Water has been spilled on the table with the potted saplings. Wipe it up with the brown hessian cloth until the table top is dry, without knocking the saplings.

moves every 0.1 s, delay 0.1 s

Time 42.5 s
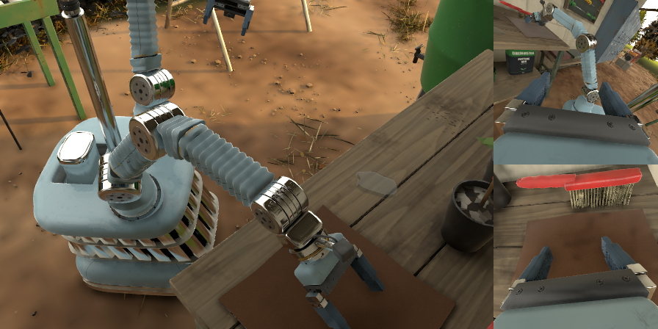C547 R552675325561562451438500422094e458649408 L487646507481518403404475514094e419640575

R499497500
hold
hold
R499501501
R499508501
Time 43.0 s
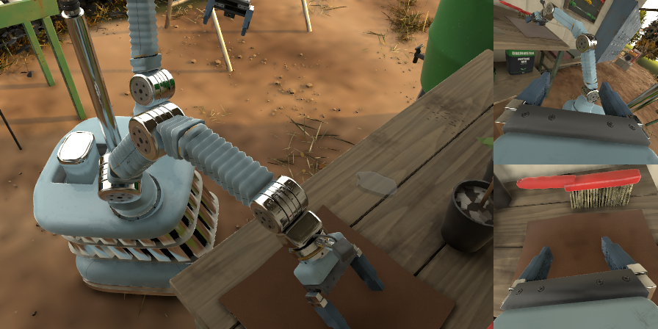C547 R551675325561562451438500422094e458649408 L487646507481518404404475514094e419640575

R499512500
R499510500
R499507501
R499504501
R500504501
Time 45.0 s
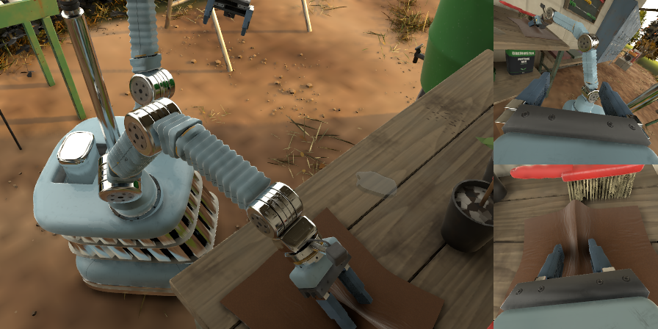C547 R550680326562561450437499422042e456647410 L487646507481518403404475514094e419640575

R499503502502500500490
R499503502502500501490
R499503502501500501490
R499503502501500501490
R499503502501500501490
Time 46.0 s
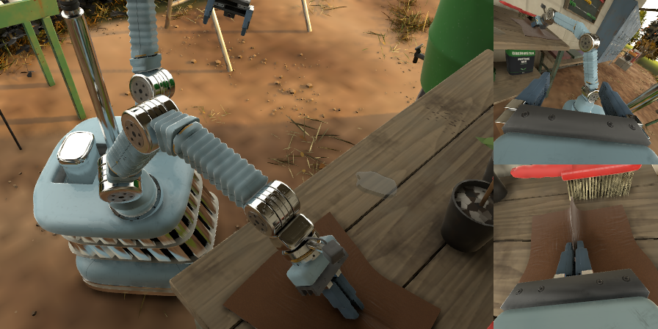C547 R549680327562561450437500422008e455646410 L487646507481518403404475514094e419640575

hold
hold
hold
R500503503
R499502510501498502500
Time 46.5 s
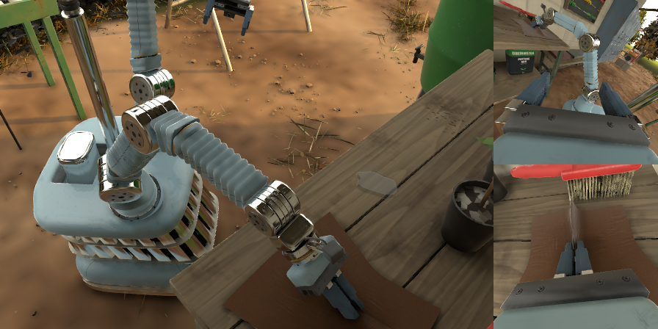C547 R549680327562561450437500422008e455646410 L487646507481518403404475514094e419640575

R499502521502495502500
R498501538503492503500
R498501550503489504500
R497500555503487505500
R497500557503487505500
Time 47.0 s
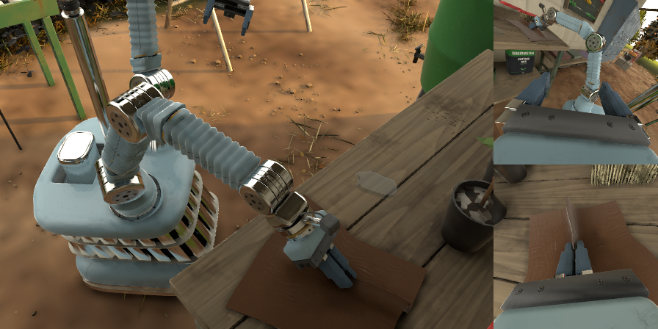C547 R548680344565565460448500415008e447641414 L487646507481518404404475514094e419640575

R498500558503487504500
R500499556503487503500
R504499553502487502500
R509499550501488502500
R513500546501489501500
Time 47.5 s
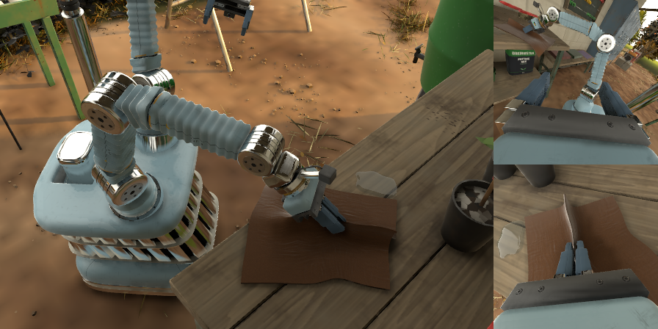C547 R550680373569569478469500405008e435637416 L487646507481518404404475514094e419640575

R517500542501490500500
R519500538500490499500
R522501534500491499500
R524501531500491499500
R526501530500492498500
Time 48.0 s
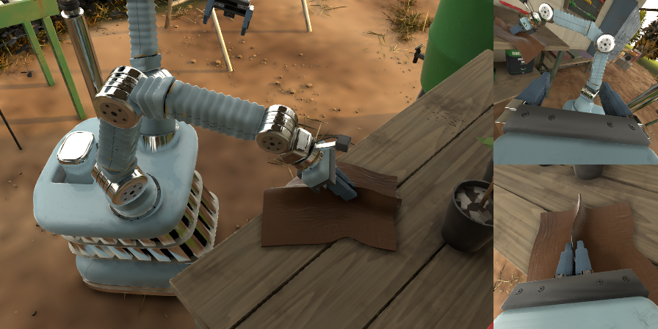C547 R560680394571569490487500401008e440637421 L487646507481518403404475514094e419640575

R527502530501493498500
R528502529501493498500
R529502527500493498500
R530502525500494497500
R529502519501496497500
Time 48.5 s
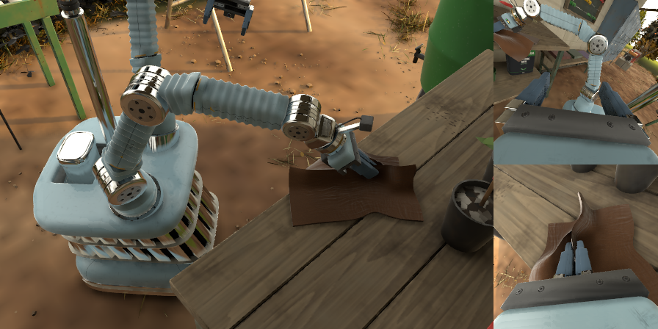C547 R575680410575567500500500400008e451640426 L487646507481518403404475514094e419640575

R525502510501497498500
R514502497501500499500
R502501484500502499500
R488501473500504500500
R478501468500506502500
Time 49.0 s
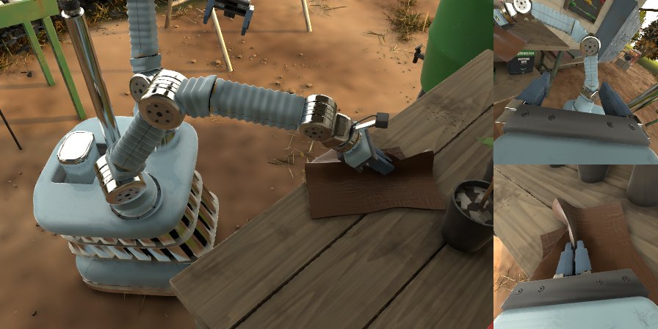C547 R582680410577564501501500400008e460644428 L487646508481518403404475514094e419640575

R471500469500506503500
R469500473500506503500
R471499481500504502500
R477499491500502502500
R490499505500500502500
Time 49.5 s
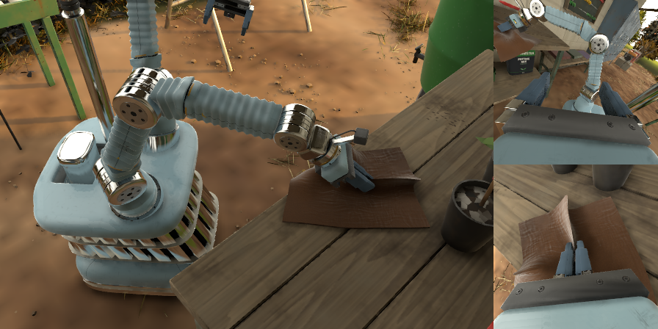C547 R568680398574567495492501400008e448640423 L487646507481518403404475514094e419640575

R503499518500498501500
R515500525500495499500
R523500527500494498500
R529501526500494498500
R530501522500495498500
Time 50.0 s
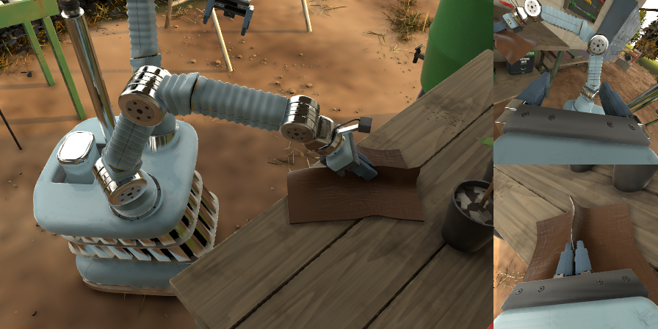C547 R574680409574567499499500400008e451640426 L487646507481518403404475514094e419640575

R526501513500497497500
R519502503
R505502489501502499500
R491501477501504500500
R480501469500505501500
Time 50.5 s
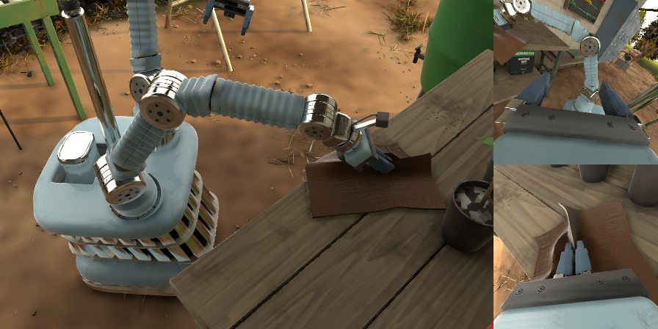C547 R582680411576564501501501400008e460644428 L487646508481518403404475514094e419640575

R474501468500506502500
R471500469500507503500
R470500471500507503500
R470499471500507503500
R470499469500507503500
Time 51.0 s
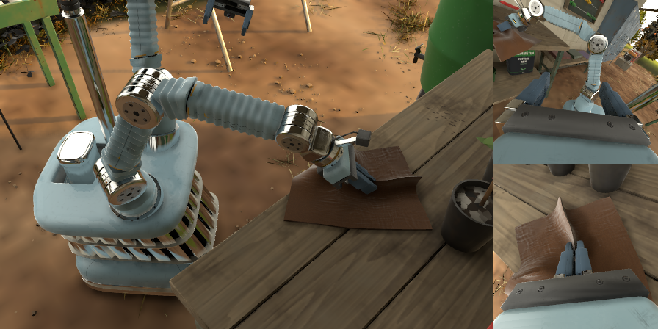C547 R569680396574567493490501401008e450640424 L487646507481518403404475514094e419640575

R472500468500508502500
R474499467500509501500
R476499464500509501500
R478499459500510501500
R482499454499511501500
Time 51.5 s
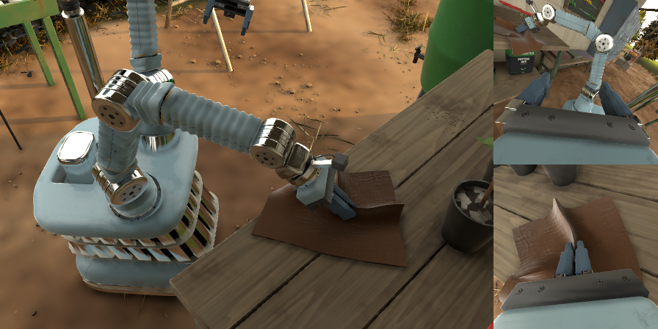C547 R555680378570569482475501403008e440637419 L487646507481518403404475514094e419640575

R486500451499512500500
R492501448499512498500
R496501445499512498500
R499501445498511498500
R500501445498511497500
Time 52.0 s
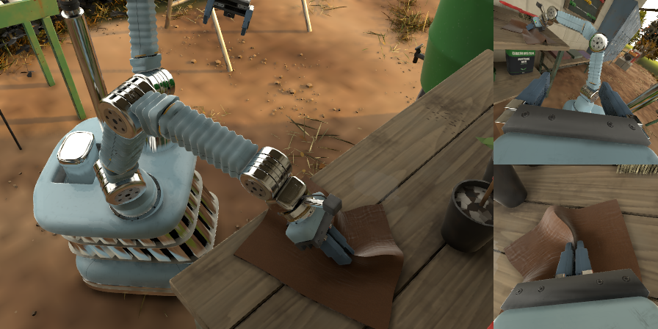C547 R550680350566567467455501411008e444640416 L487646507481518403404475514094e419640575

R500501450498510497500
R500501458498508498500
R501501470498505499500
R501502482499503499500
R500502491
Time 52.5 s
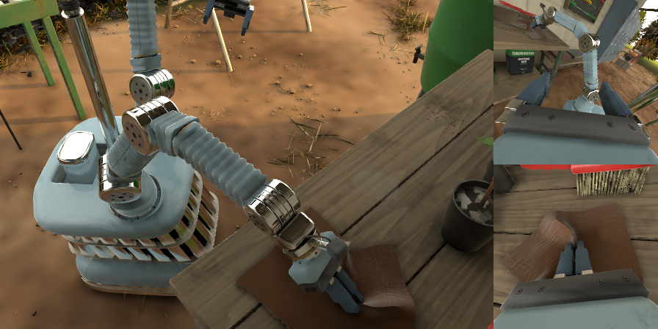C547 R550680329563564456443500418008e455646410 L487646507481518403404475514094e419640575

hold
hold
hold
hold
hold
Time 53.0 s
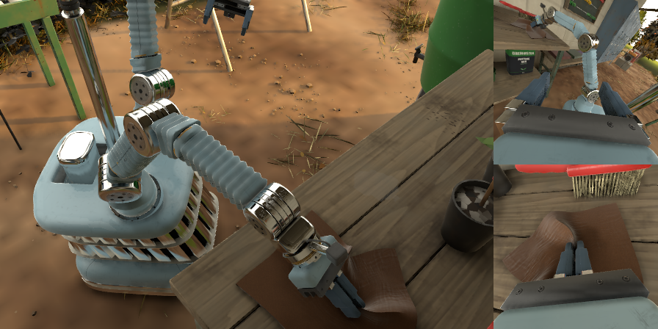C547 R550680327563563455442500418008e455647409 L487646507481518403404475514094e419640575

R500500500500500500539
R501500500500500500540
R501500500499500500540
R501497501499500500540
R498491503500498500540
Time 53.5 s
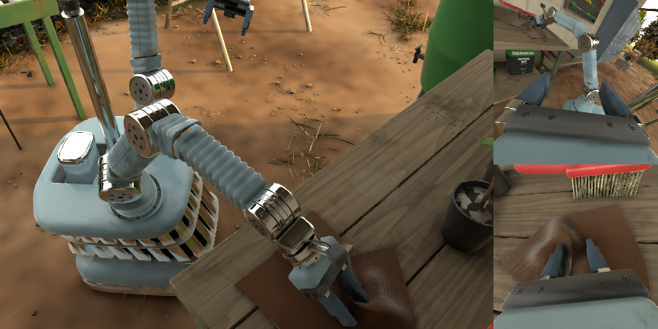C547 R550680327563563455442500419047e456647409 L487646507481518403404475514094e419640575

R495482506500496500539
R487469513500491500500
R480460520500486500500
R471460525500483500500
R467466529500483500500 L499499500
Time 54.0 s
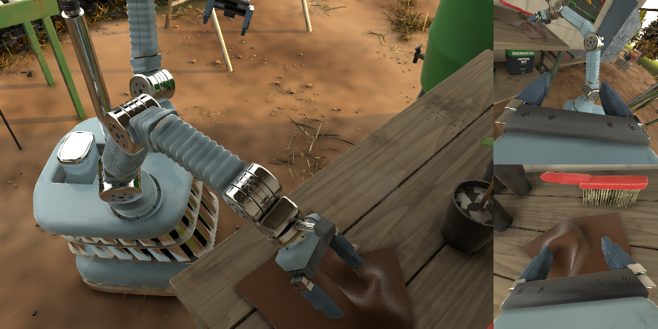C547 R543666333569563465455500410094e447643408 L487645507481518404404475514094e419640575

R467473528500485500500
R470479525500487500500
R479486518
R487491511
R494495506500499500500
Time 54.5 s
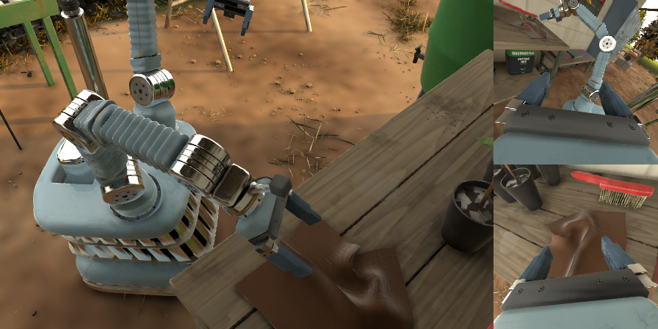C547 R529655345575563480475499403094e425639405 L487646507481518404404475514094e419640575

hold
hold
hold
hold
hold
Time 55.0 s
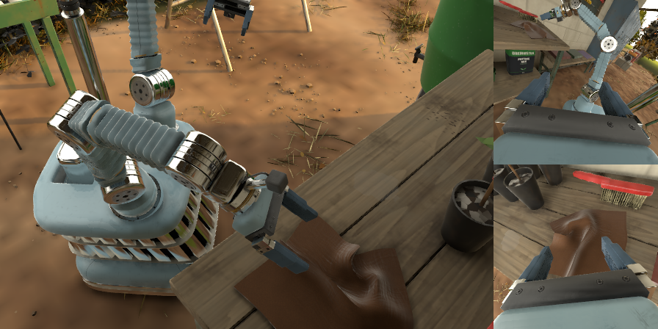C547 R528655346575563480475499403094e422639404 L487646507481518404404475514094e419640575

hold
hold
hold
hold
hold
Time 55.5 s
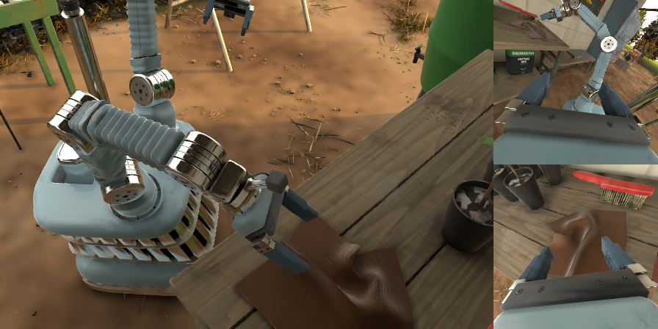C547 R528655346575563480475499403094e422639404 L487646507481518404404475514094e419640575

hold
hold
hold
hold
hold
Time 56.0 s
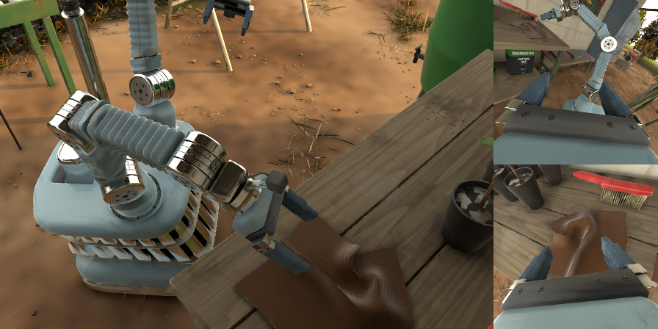C547 R528655346575563480475499403094e422639404 L487646507481518404404475514094e419640575

done
